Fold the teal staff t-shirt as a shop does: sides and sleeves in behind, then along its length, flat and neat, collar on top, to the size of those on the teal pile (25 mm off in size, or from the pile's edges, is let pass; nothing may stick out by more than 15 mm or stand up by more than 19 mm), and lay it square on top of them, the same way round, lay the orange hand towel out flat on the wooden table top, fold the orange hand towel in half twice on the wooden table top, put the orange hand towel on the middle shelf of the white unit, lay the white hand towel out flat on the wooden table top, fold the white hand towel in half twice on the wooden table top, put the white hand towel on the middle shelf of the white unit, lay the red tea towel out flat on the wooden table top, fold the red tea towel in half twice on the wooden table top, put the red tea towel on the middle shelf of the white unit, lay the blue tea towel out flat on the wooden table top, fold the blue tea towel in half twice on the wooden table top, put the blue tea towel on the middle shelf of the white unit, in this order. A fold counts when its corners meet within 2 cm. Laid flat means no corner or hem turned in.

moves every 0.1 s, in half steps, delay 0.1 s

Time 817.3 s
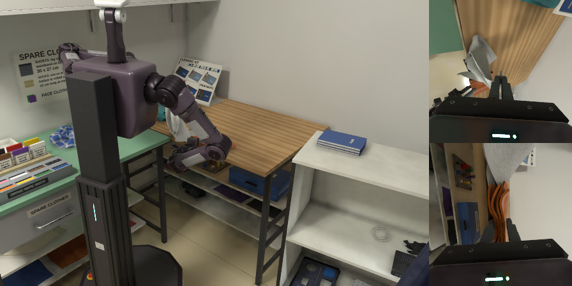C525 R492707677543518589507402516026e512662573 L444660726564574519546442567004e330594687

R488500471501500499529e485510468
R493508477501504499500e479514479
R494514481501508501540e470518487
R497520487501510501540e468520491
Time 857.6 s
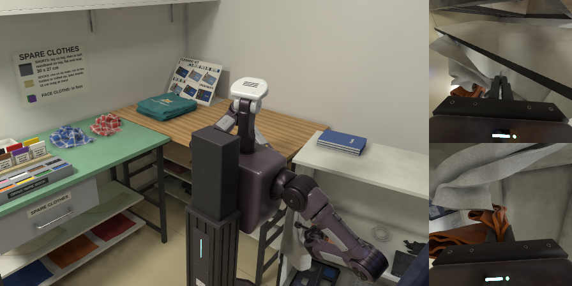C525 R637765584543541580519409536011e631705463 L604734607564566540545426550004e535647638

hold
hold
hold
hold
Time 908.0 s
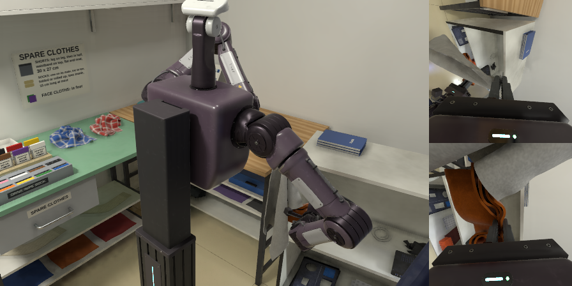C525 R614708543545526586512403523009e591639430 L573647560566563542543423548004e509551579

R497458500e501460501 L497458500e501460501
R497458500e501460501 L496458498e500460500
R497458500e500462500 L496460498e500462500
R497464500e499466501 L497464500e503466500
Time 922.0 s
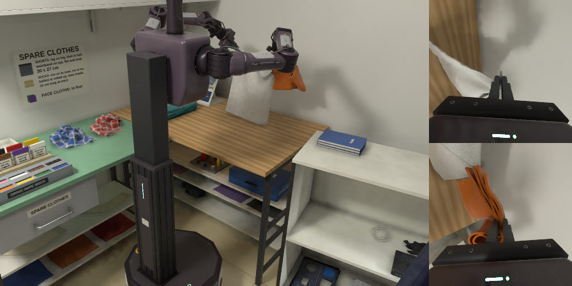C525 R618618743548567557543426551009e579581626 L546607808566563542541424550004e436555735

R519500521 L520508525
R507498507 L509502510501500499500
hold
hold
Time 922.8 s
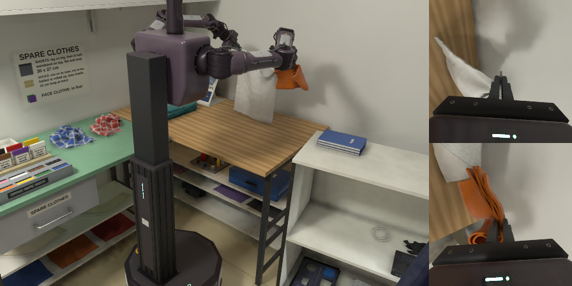C525 R619618745548567557543425551009e578580630 L548608811566562542541423549004e441558735

L497498497
hold
hold
L497498497
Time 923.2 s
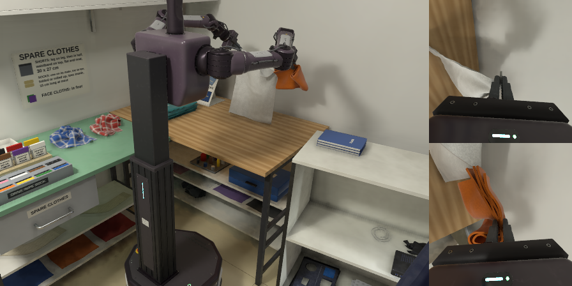C525 R619618745548567557543425551009e578580630 L548608811566562542541423549004e441558735

hold
hold
hold
hold
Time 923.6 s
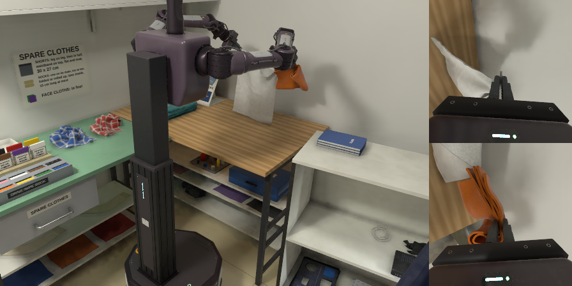C525 R619618745548567557543425551009e578580630 L548609811566562542541423549004e441558735

hold
hold
hold
hold
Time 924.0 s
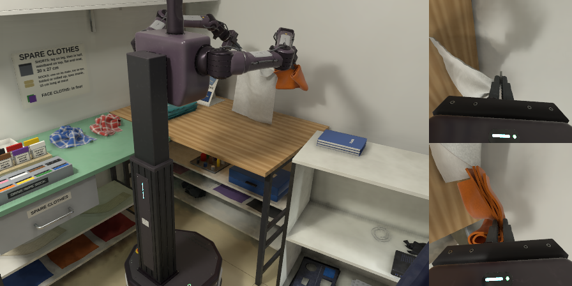C525 R619618745548567557543425551009e578580630 L548609811566562542541423549004e441558735

hold
hold
hold
hold
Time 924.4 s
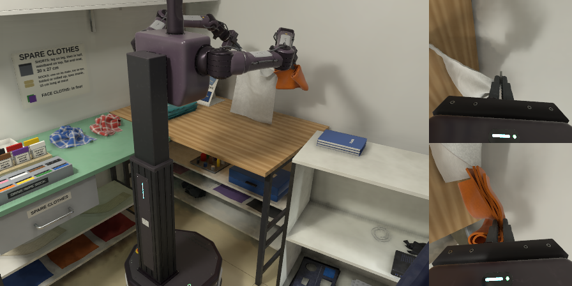C525 R619618745548567557543425551009e578580630 L548609811566562542541423549004e441558735

hold
hold
hold
hold
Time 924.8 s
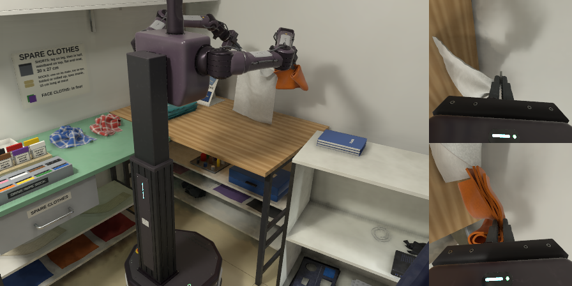C525 R619618745548567557543425551009e578580630 L548609811566562542541423549004e441558735

hold
hold
hold
hold
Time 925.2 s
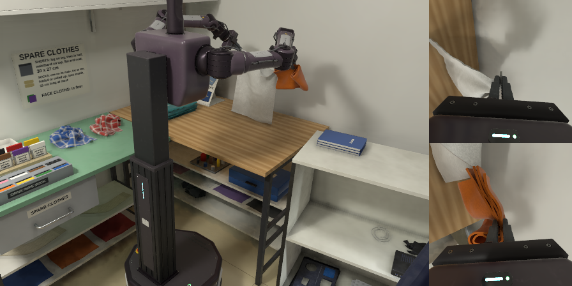C525 R619618745548567557543425551009e578580630 L548609811566562542541423549004e441558735

hold
R492504488497500503500 L489504488497500500500
R486512481496500504500 L483512478
R479520473494500505500 L475520469497502500500e481498503
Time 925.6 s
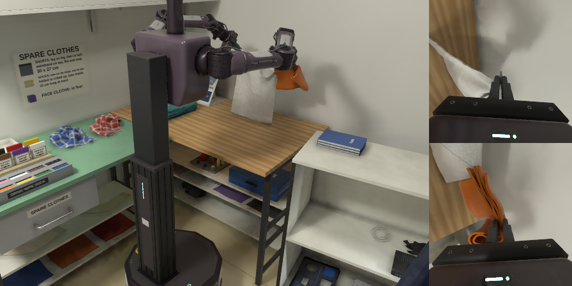C525 R618620744547568556544427552009e578581629 L547610809566563542541424550004e438558735

R474526467493500507500 L470524463496502501500e476498503
R471528464491500508500 L464528460496502504500
R472528466491500508500 L466528458496502504500
R472530466491500508500 L467528460494500502500
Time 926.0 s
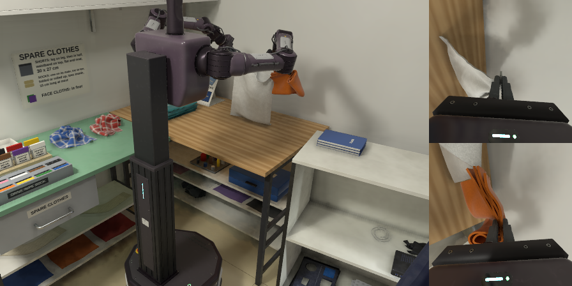C525 R613626737544573552547432556009e580583625 L540616801565565539543426552004e429557736

R472528466491500508500 L467526460494500502500
R474526467491500508500e504502496 L466524458494502502500
R475528466490500509500 L464522457494502502500
R472526466490500509500 L464524457494502502500e473502500
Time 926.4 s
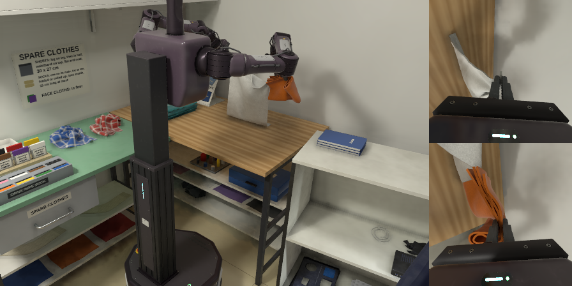C525 R607633730540579547551438560009e581585622 L533622792564568535545429554004e420558736

R472526466490500509500 L466524458494502502500
R474528467488500508500 L467524460494502502500
R476530467488500508500 L467526460493502504500e473526503
R475528469490500509500 L467528460494502502500
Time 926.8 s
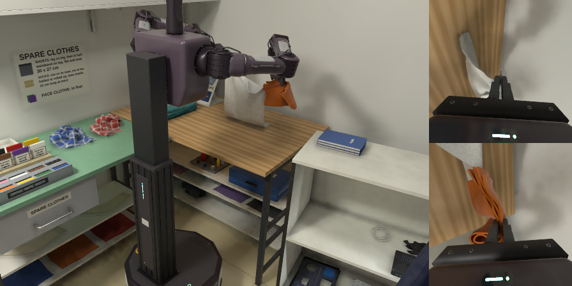C525 R601640723534585540554447565009e582587621 L525629783563571531547433557004e412561736

R475530469490500509500 L467530463494502502500
R474530467491498508500 L468528461
R474530467491500508500e502504496 L468530461496500501500
R475530469490500509500e503490497 L470532460494500502500
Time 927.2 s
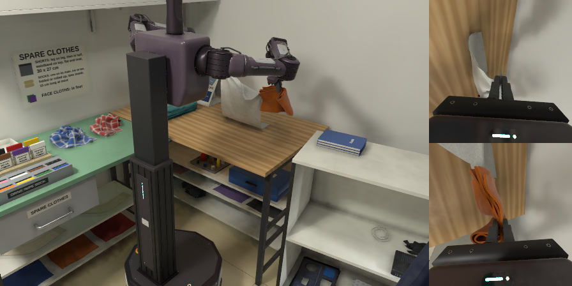C525 R595647716529589535557455568009e582589619 L518636775563573528548435559004e404565735

R476530470490500509500e501486501 L470532463494502502500
R476532470491500508500e501490501 L468534464494502502500e480528499
R475534469488500508500e500494503 L470534463
R475532469488500508500e501488501 L471534464497500503500
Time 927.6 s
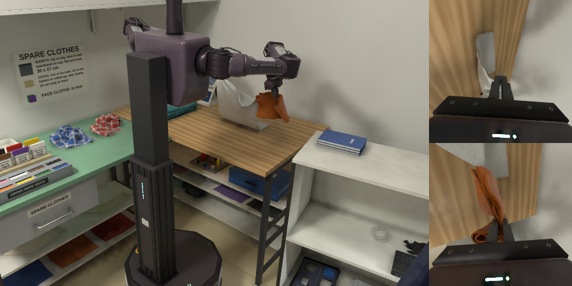C525 R591654711524593529559462571009e583586618 L512643768562574526550438560004e398570733

R476532470491500508500e500490503 L471536464494502502500
R478532469491500508500e500490503 L471536464
R476534470490500509500e500496503 L471536464496500501500
R476534470490500509500 L471538464494500502500
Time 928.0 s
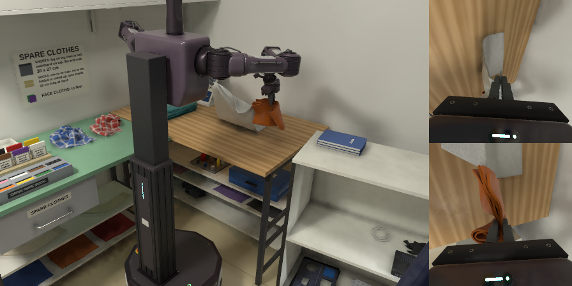C525 R586661705519596523561470573009e583584617 L506651761561576523551440562004e393573732

R476536470490500509500e497508505 L472540466e488522495
R476536470490500509500e498500507 L474542467497502503500e486526496
R478532472491500508500e498502507 L473540470494502502500e489516497
R482526476493500507500 L479532473
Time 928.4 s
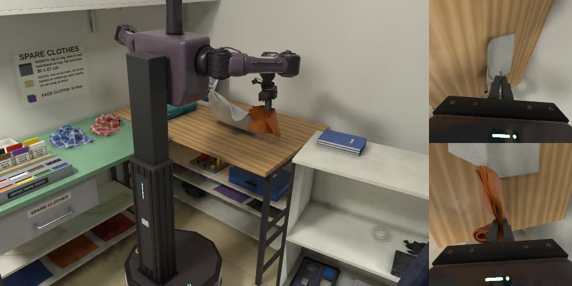C525 R581669699513598516563479575009e583585617 L500660754560578519553443563004e388577730

R487520482494500505500 L486522481
R494510490 L492512488499500501500
hold
hold
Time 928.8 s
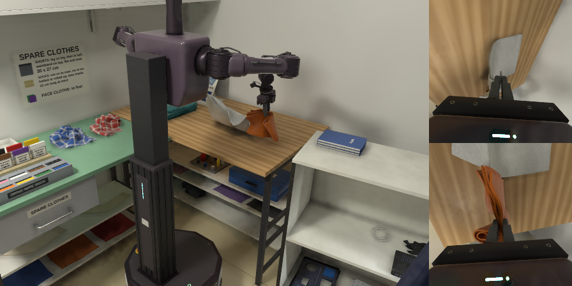C525 R579672697511598514563482576009e583587617 L498664752560578518553444564004e387578729

L499496499
hold
hold
hold
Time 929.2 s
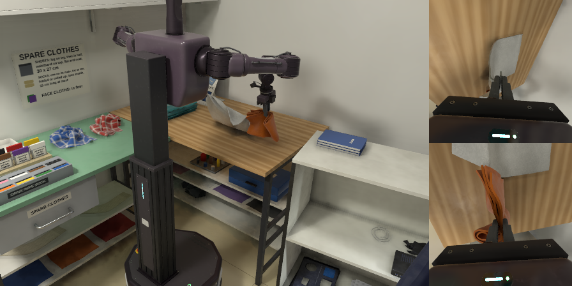C525 R579672697511598514563482576009e583587617 L498664752560578518553444564004e387578729

hold
hold
hold
hold
R503504492 L501504489
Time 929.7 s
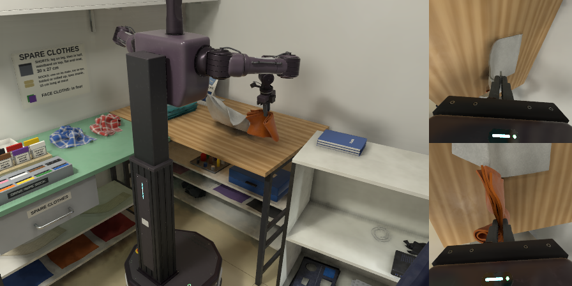C525 R579672697511598514563482576009e583587617 L498664752560578519553444564004e387578729

R506512486 L503512482
R510520478 L503520473
R513526472 L505524466
R512526471 L504526465497502500500
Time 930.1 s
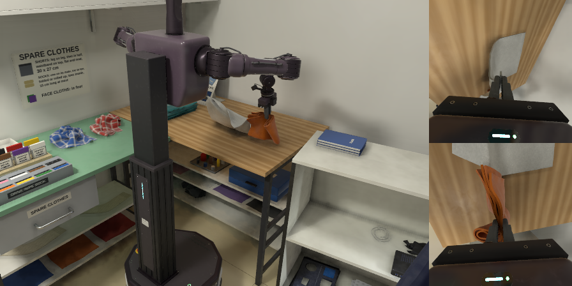C525 R581677694511598514563482576009e584588614 L499668747560578519553444564004e389580730

R506526471e502504493 L499528466e510516505
R502524475e502508487 L496526469e505518503
R499522477 L492524470497500500500
R494522476 L489524470
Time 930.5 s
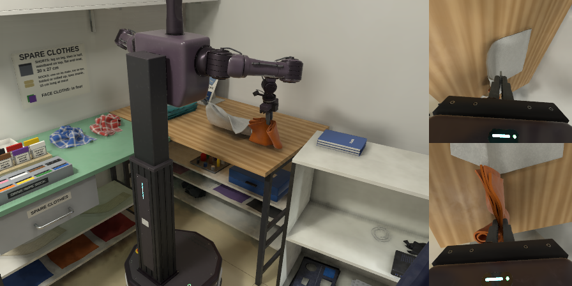C525 R582682689511598514563482576009e585590610 L498674740560578516553445565004e389583730

R494520476 L488526471
R492518475 L485526471497502500500
R487518474 L483524469
R486516472 L482522468e490514495
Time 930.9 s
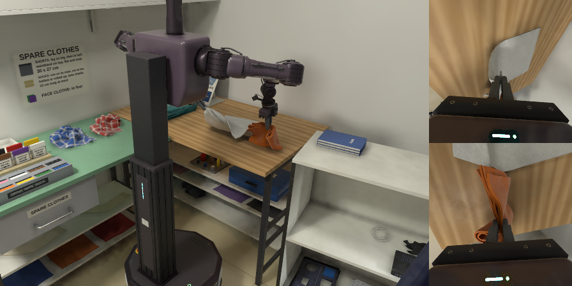C525 R580687683511598514563482576009e585592606 L495680733560578515554446565004e388585730

R485516474 L479524468499502499500e493518493
R486516475 L479524470
R484516476 L480524472497500500500
R484516476 L480524472497500500500
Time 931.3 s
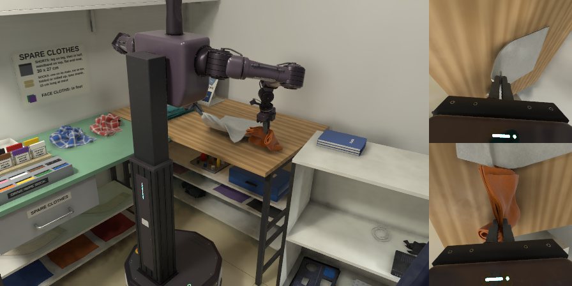C525 R577691678511598514563482576009e585594602 L491686727561578513554447565004e386588728

R484518479500500500500 L479524473497502500500
R481518485501500499500 L476526476e493514493
R478520487503500497500 L473526479e489514491
R475518490503500497500 L470526481497500500500
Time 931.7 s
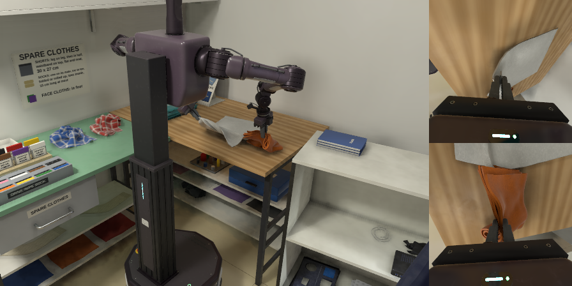C525 R573695675512598515563480575009e585596600 L486691723561578512554447565004e384590726

R475518493503500497500 L471524483
R480514496 L478518487
R483510496501500499500 L484514491
L490508495499502501500
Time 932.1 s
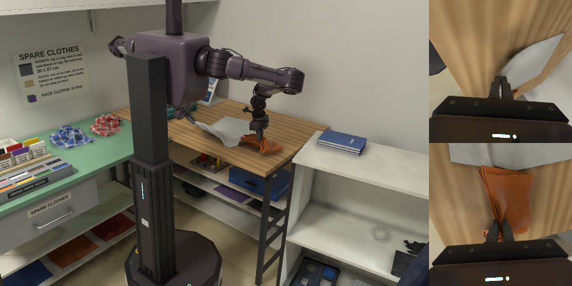C525 R569698675514597517563478575009e585598600 L481696720561578511554448566004e382591725

L495502497
L499498499500500500500
hold
hold
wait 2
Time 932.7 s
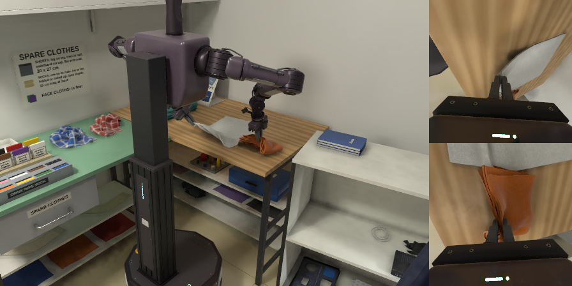C525 R569699675514597517563477575009e585598600 L481696720561578511555448566004e382591725

L500498497
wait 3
R496502498501500499500 L495502497
R493504498503500497500 L489506494
R487506498506500495500 L483512493
R486508499507500493500 L479516492499500499500
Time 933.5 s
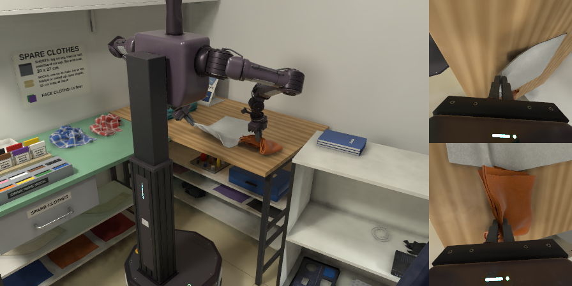C525 R568699675516597519562475574009e585599600 L480697720561578511555448566004e382591724

R486510502507498493500 L478518493
R486510505509498495500 L476518494e492510491
R486512505509500495500 L478518496e492510491
R487512503509500492500 L478518493499502499500
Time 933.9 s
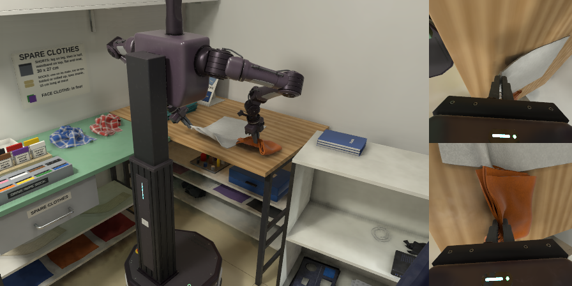C525 R564702676521594525560467573009e584601599 L474702719562578510555448566004e380593723

R488512505512500489500 L480516496
R488512508516500488500e497508503 L479518497
R490512509519500486500 L477518499
R491512511522500483500 L477518499
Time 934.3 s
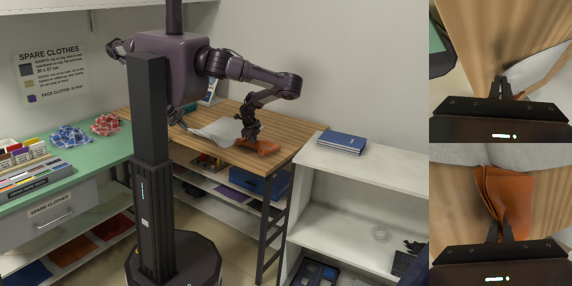C525 R562705678529589535557455568009e583603600 L470706719563577509555448566004e379593722

R491514511522500483500 L477516499501500499500
R491516511521500481500 L479516500
R494512511518500484500 L483514502
R497508508513500491500 L487510501
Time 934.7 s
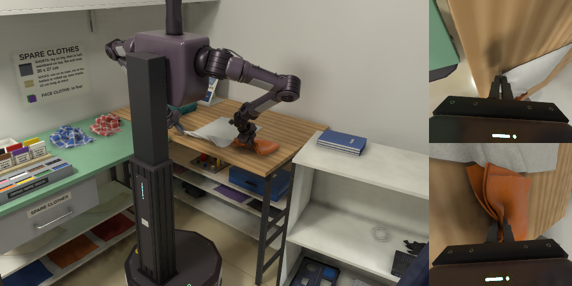C525 R560709680539580546551440562009e582606603 L466710719563577510554447565004e379594722

R498502504509500495500
R500500500
hold
hold
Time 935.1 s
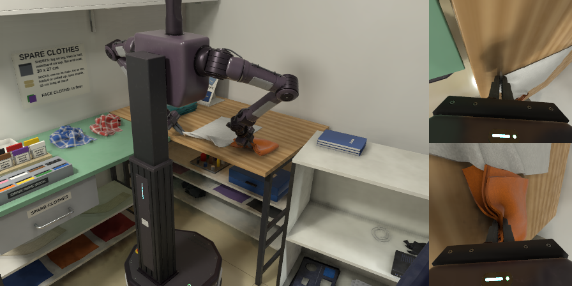C525 R560709681541577549549436559009e582606605 L465710719563577510554447565004e379594722

R500500497500500500500
hold
L497498497501496501500
L499498496501490504500
L500496494498484507500
L500492494498476510500
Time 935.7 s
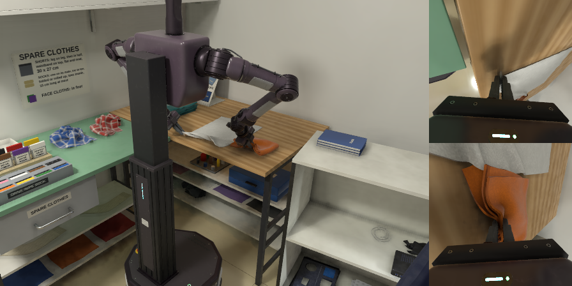C525 R559709681541577549549436559009e582606604 L464710719561578513552448568004e379595722

L500492494498472510500
L500494494498470510500
L499494493498470513500
L499494493498470513500
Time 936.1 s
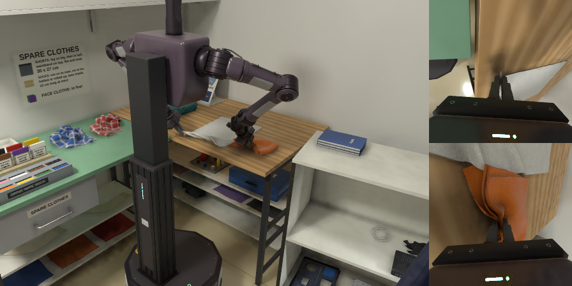C525 R560709681541577549549436559009e582606604 L464709718551583524540453579004e380596722

L500496494499472511500
L500496494499472511500
L499498493497470511500
L499498493497470511500e529514514
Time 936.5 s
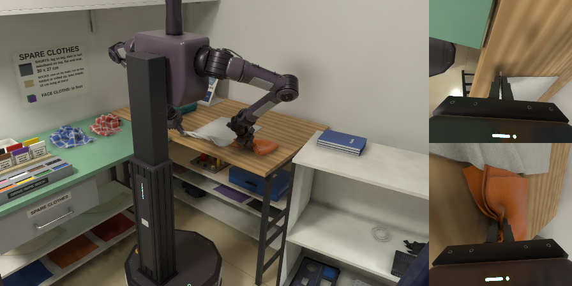C525 R560709681541577549549436559009e582606604 L465708717535588533524458587004e384599724

L499498493497470511500
L500498494497470511500
L499500493495470510500
L498500494495470507500
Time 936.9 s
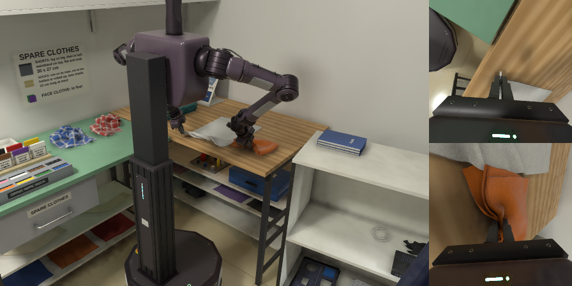C525 R560709681541577549549436559009e582606604 L465708716520591536507462592004e389603726

L496500493495468507500
L496500493494468508500
L498500494494470508500
L498500494494470508500
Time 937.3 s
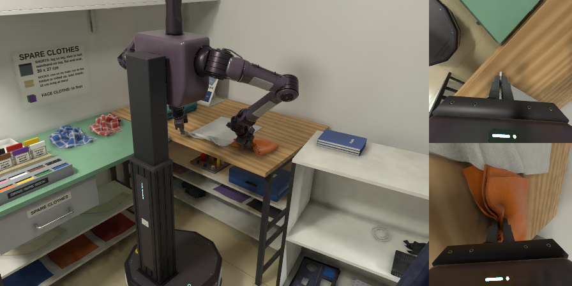C525 R560709681541577549549436559009e582606604 L465708715508593536488465593004e395611726

L496502493494468508500
L495502494494468508500
L496502493494468508500e548532497
R500498500 L496504493494468508500e560512511
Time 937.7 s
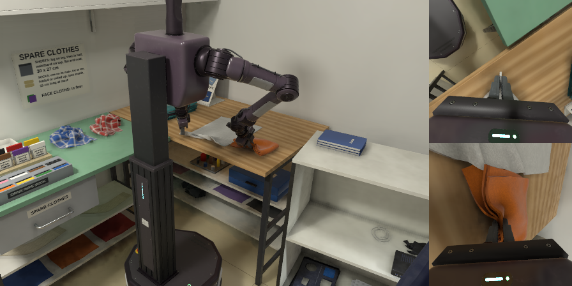C525 R560709681541577549549436559009e582606605 L464709714496595532470468590004e404620725

L498502494497472508500e562494522
L499500496497480505500e554480524
L497500497498486504500e536482519
hold
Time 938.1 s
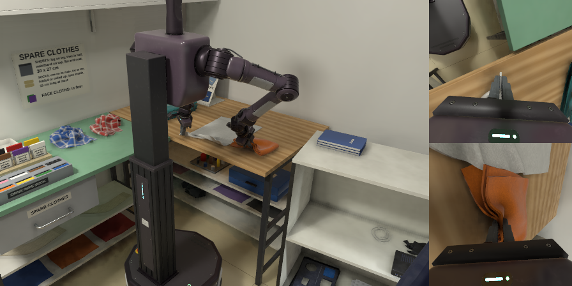C525 R560709681541577549549436559009e582606605 L464709714486595528456469584004e415617729

hold
hold
hold
R499498499501500499515 L499496499500500500530
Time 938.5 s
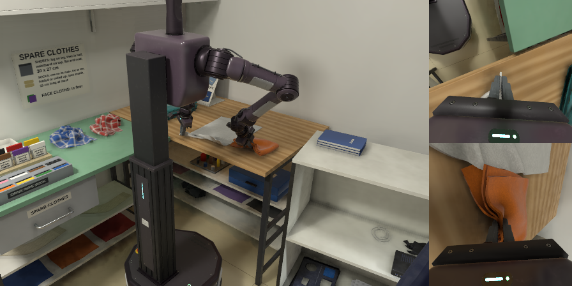C525 R560709681541577549549436559009e582606605 L464709713485595527455469584004e415617729

R499494499 L499494499e507490507
Le508490506
R500496500500500500500
hold
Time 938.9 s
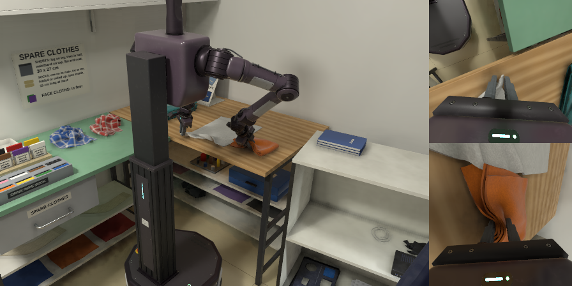C525 R560709681541577549549436559024e582606604 L464709713485595527455469584034e416616730

L499498499500500500505
R496496496 L496492498500504500500
R492492491499500501500 L492486497499508499504e494482508
R489488488497500503500 L488482495499514499500e489470515
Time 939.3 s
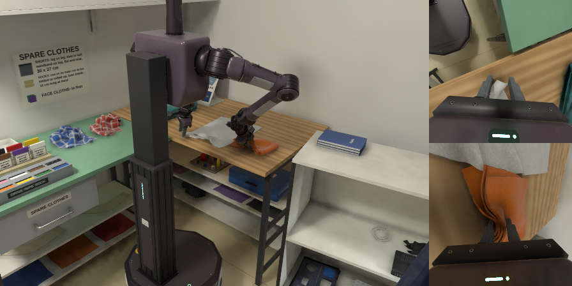C525 R559708680540577549550437559024e582605604 L463707713487595527459470586040e415614731

R487486485496500504500 L486476494499520499503e488464516
R488484484496500504500 L488474495497520500500e488462516
R490484485496500504503 L489474497496520498500e484460512
R491484487496500504500 L492474499497522497500e474464507
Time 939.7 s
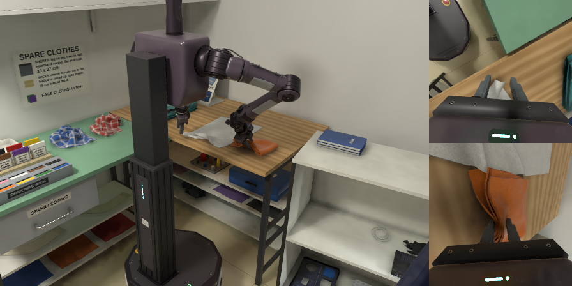C525 R556704677538580546551440562024e583605600 L460701712492596527473472592043e411606734

R491484490496500504504 L494474502499524496503
R492484488496500504500 L497474505500526494500
R494484487496500504500 L498474507500528494500
R494484487497500503500 L501472507499528493500
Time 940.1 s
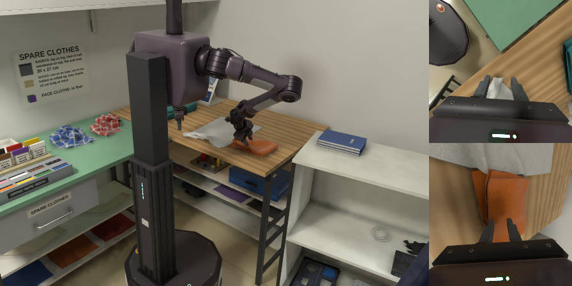C525 R555701675536583544553444563028e583604596 L460696714500596528488473595046e402600733

R495484488497500503503 L504472507499528493500
R495484488496500504500 L504474510502530493500
R498482489494500502500 L506474513501530492503
R498480491494500502500 L506472513499528493500
